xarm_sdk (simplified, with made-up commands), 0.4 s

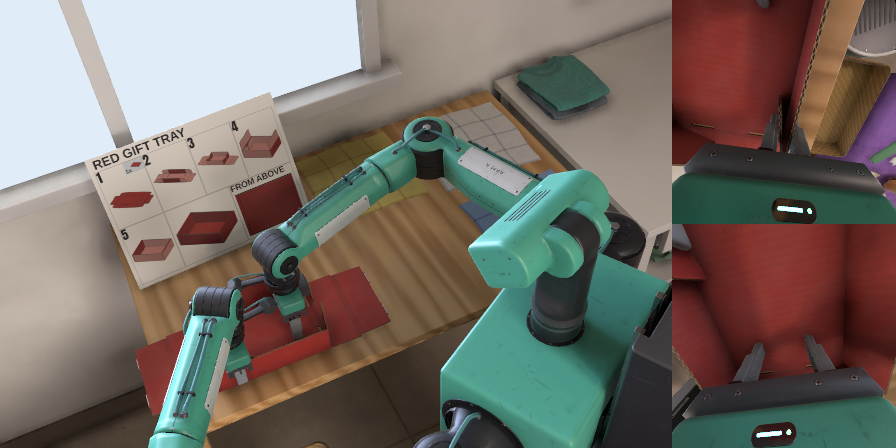R 570 49 775, 0 0 -100, 86 -51 0, 60. L 567 207 787, 0 0 -100, -87 49 0, 15. Base. Camera -170 663 2040, 47 -50 -72, -79 -61 -9
right.set_servo_cartesian([570.4, 49.1, 774.9, -180.0, 0.0, 59.6])
right.set_gripper_position(465)
left.set_servo_cartesian([567.1, 206.9, 787.3, 180.0, 0.1, -119.3])
left.set_gripper_position(115)
base.move(0.0, 0.0, 0.0)

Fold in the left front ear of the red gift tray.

right.set_servo_cartesian([570.3, 48.8, 765.9, -179.6, 0.2, 59.6])
right.set_gripper_position(467)
left.set_servo_cartesian([567.1, 206.4, 786.6, 179.9, -0.1, -119.2])
left.set_gripper_position(112)
base.move(-0.1, 0.1, 0.0)
